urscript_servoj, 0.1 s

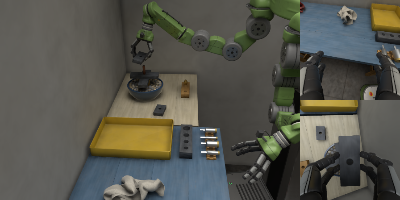R joints 19 41 51 35 76 -147 66, 670 -333 266, 29 18 -94, 92 -32 23, 48, tips 18 -32 146, 18 32 146, -18 31 146, -18 -32 146. L joints 75 -36 36 121 95 -127 77, 329 397 101, 76 -4 -65, -4 -100 1, 126, tips 18 74 147, 18 -74 147, -18 -74 147, -18 74 147. Torso joints 673. Base. Camera 696 1179 856, -4 -86 -50, -100 7 -4
servoj([0.3357, 0.7080, 0.8834, 0.6158, 1.3246, -2.5661, 1.1476]) # right
rq_move(159) # right
set_thumb([0.018, -0.032, 0.146]) # right
set_index([0.018, 0.032, 0.146]) # right
set_middle([-0.018, 0.031, 0.146]) # right
set_ring([-0.018, -0.032, 0.146]) # right
servoj([1.3113, -0.6295, 0.6278, 2.1201, 1.6509, -2.2110, 1.3486]) # left
rq_move(0) # left
set_thumb([0.018, 0.074, 0.147]) # left
set_index([0.018, -0.074, 0.147]) # left
set_middle([-0.018, -0.074, 0.147]) # left
set_ring([-0.018, 0.074, 0.147]) # left
set_torso([0.673])
set_base([0.000, 0.000, 0.0000])

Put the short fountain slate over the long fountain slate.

servoj([0.4004, 0.6576, 0.8464, 0.7004, 1.3941, -2.6090, 1.0193]) # right
rq_move(189) # right
set_thumb([0.018, -0.008, 0.138]) # right
set_index([0.018, -0.002, 0.134]) # right
set_middle([-0.018, -0.002, 0.134]) # right
set_ring([-0.018, 0.002, 0.134]) # right
servoj([1.3113, -0.6418, 0.6486, 2.1086, 1.6479, -2.2076, 1.3442]) # left
set_base([0.000, 0.000, 0.0001])
